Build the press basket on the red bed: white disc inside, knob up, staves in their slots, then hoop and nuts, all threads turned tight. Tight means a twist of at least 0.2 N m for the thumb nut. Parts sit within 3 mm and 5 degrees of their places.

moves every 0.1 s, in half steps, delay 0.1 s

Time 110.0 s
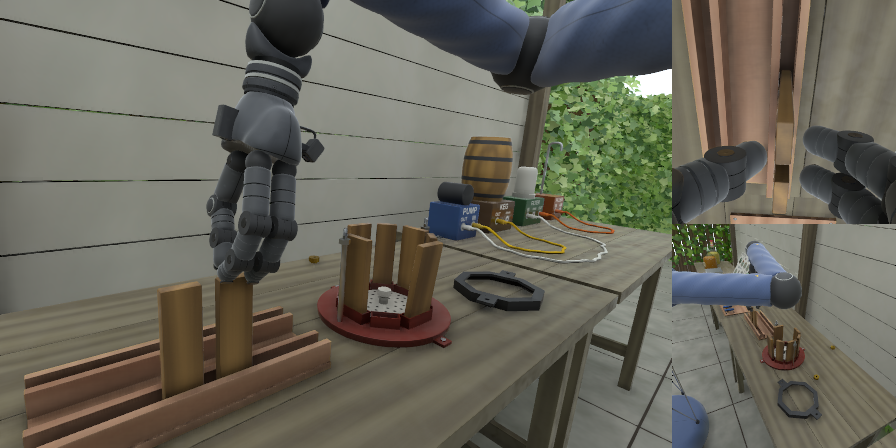C511 R474530345484598486564500424024t500476676i515523678m485523678e578453412

R498488496506500492500e476460495
R499492494508500493500e479462494
R501490496508500493500e476464492
R499488494508500489500e467442488
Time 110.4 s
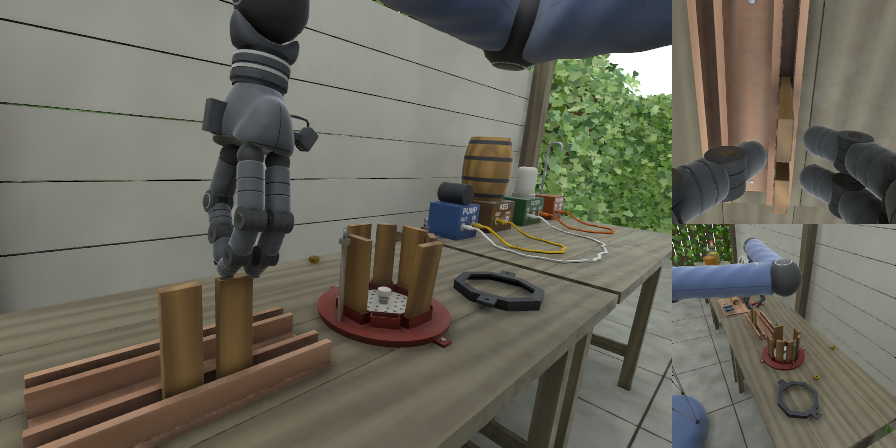C511 R473529345490599491564500424024t500476676i515523678m485523678e572443410

R499486494511500486500e456422479
R498484493514502485500e448422473
R498484496512502487500e455436476
Re478466486
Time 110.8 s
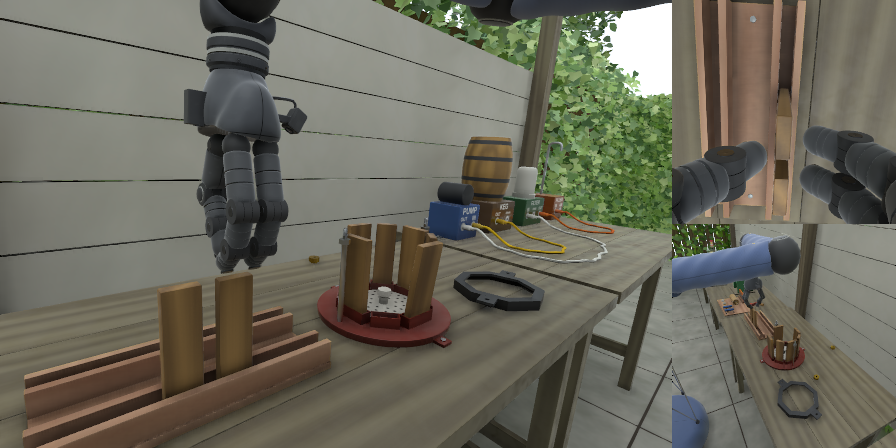C511 R473526344500600500564500423024t500476676i515523678m485523678e561426404

hold
hold
hold
R501476496e507484498
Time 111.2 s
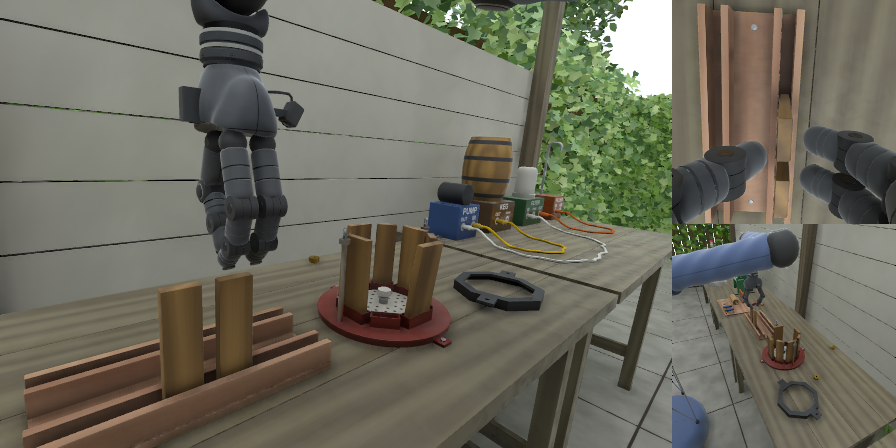C511 R473526345501600500564500423024t500476676i515523678m485523678e561425404

R504454498499500502500e523478500
R518448506492500511500e570506517
R530454517484500521500
R538468523480500523500
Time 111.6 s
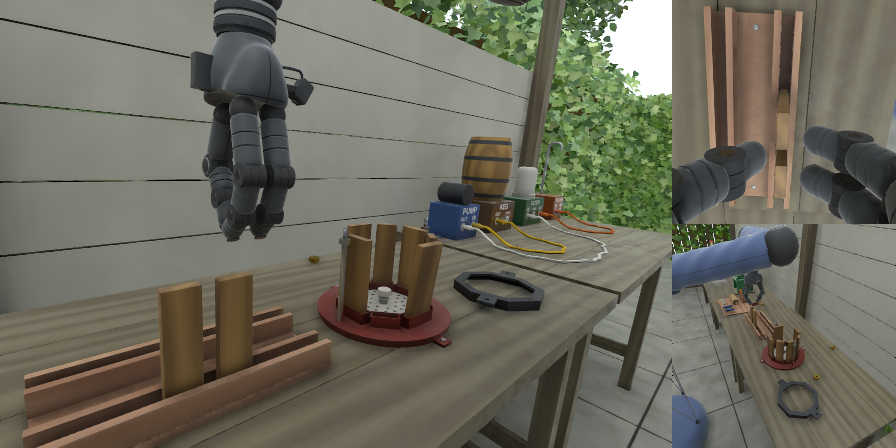C511 R476516346493600494564500423024t500476676i515523678m485523678e575426407

R539480524479500524500
R534484521479500524500
R534484521479500524500
R536484522478500526500
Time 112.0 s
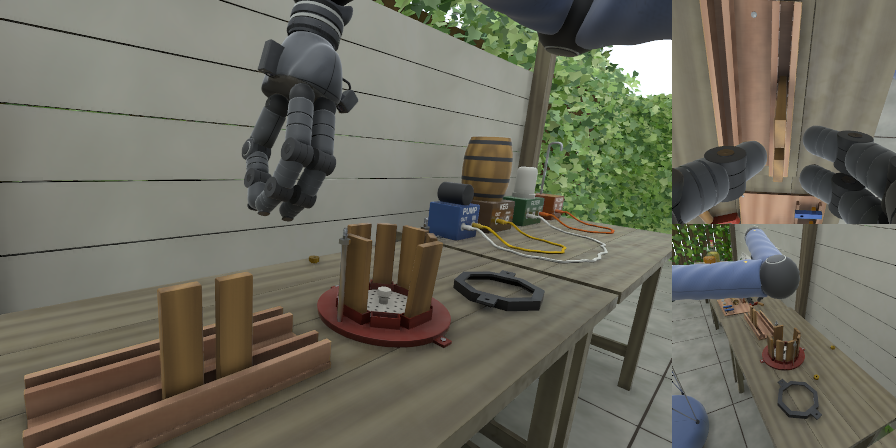C511 R483513352475594478564500423024t500476676i515523678m485523678e604443412

R539484522478500526500
R540486523481500526500
R541486526479500524500
R547486530482500521500
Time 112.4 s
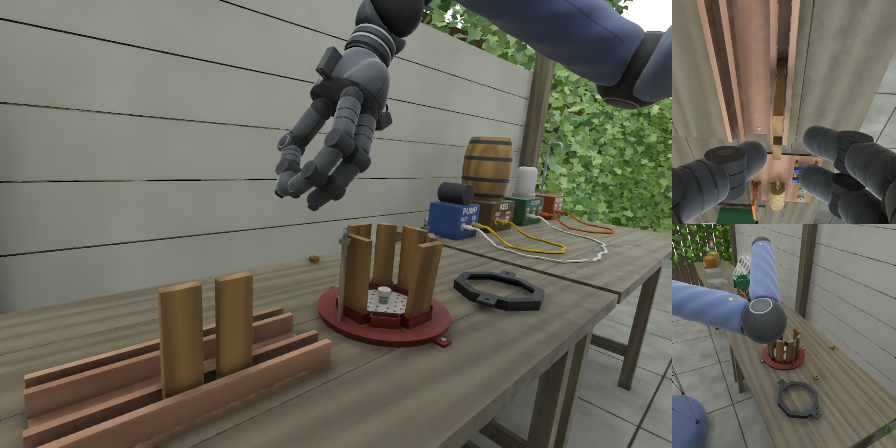C511 R492510357457583464564499423024t500476676i515523678m485523678e632463408

R564490541489500514500e602572464
R577492548498500503500e582544467
R575498546510500487500e539504484
R563502540517500478500e506476499
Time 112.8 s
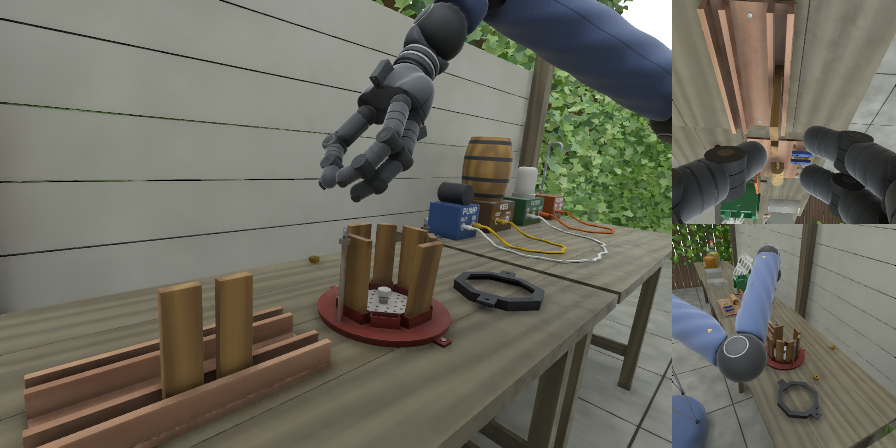C511 R507508368455581462564500423024t500476676i515523678m485523678e649473402

R538500523514498481500e490468507
R517498510508498489500e491480506
R512500504506500492500e495486504
R512500504505500494500e503482500
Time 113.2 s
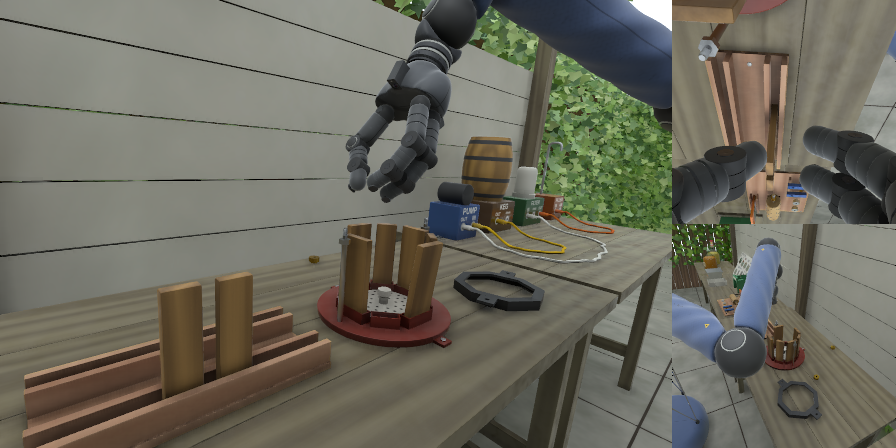C511 R513509372463587468564499423024t500476676i515523678m485523678e648468403

R512498504505500494500e505480496
R512498504505500494500e505478496
R510498503506500495500e507476498
R510498503505500496500
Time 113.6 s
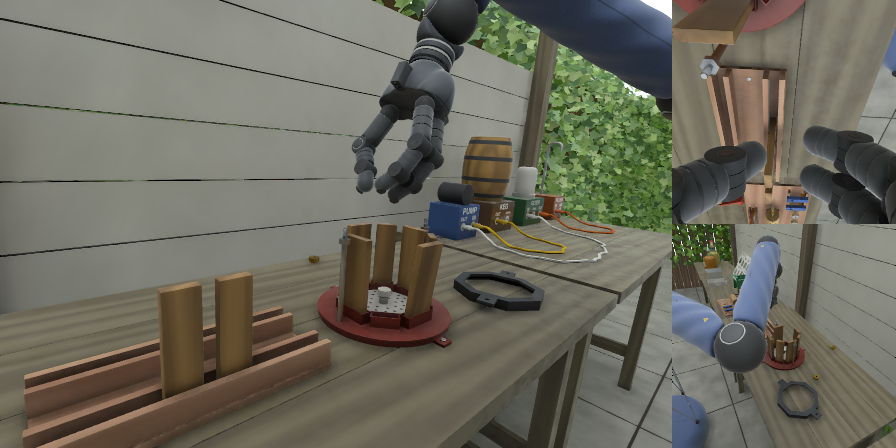C511 R516510374466590471564500423024t500476676i515523678m485523678e648463403

R512498504504500495500
R512498504504500495500
R510498503504500495500
R512498504505500494500e513450492
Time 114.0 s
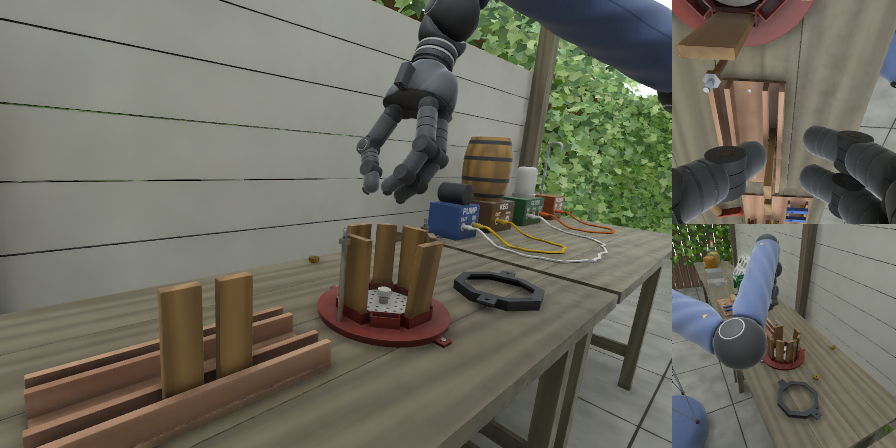C511 R518510375469591474564499423024t500476676i515523678m485523678e648460403

R514498505505500494500e513450492
R515498506505500494500e512450491
R517498508508500493500e513454492
R518500509508500493500e512456491
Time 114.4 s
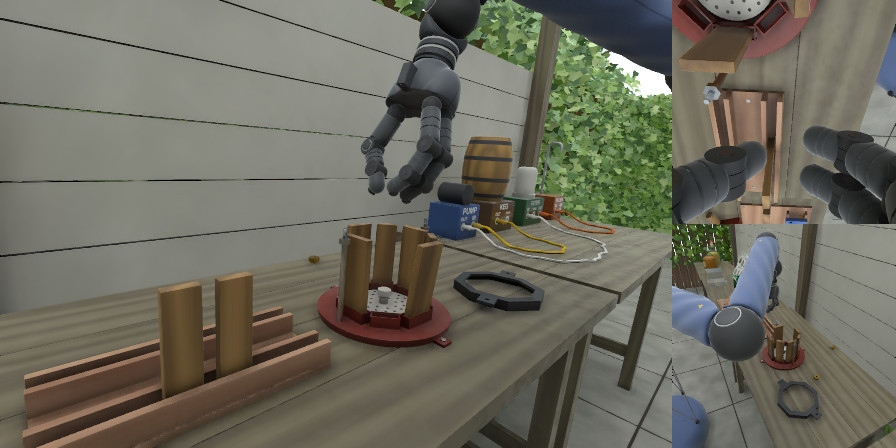C511 R520510377473593476564499423024t500476676i515523678m485523678e649453402

R517498508508500493500e510460493
R515498506505500494500e506460492
R514498505505500494500e505466494
R515498506505500494500e505470494
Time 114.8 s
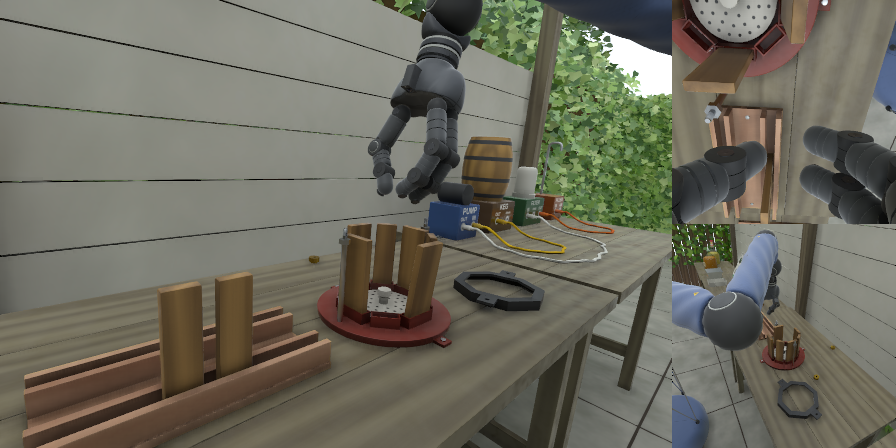C511 R524511379477595480564499423024t500476676i515523678m485523678e650445401

R515498506505500494500e508470493
R515498506506500495500e506468492
R518500509508500493500e504462491
R523500512507500490500e504450488
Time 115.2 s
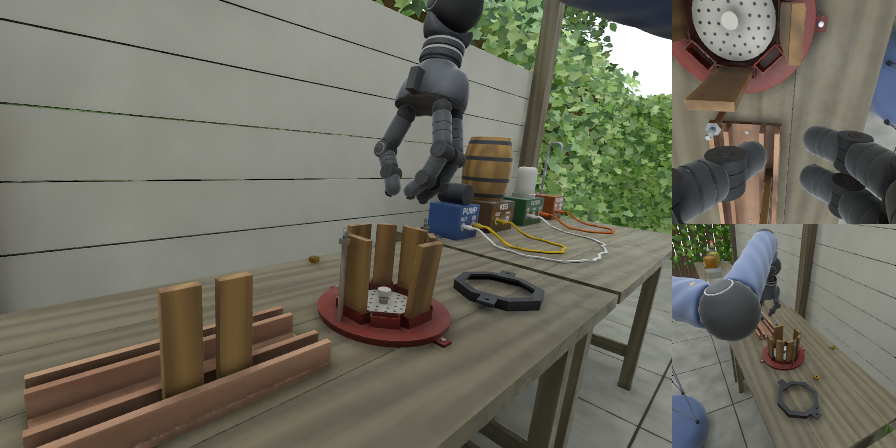C511 R527511382482597485564500423024t500476676i515523678m485523678e650439400

R525500514508500489500e504446488
R525500514510500490500e500448487
R526502515511500488500e500446487
R534510518512500484500e496446489
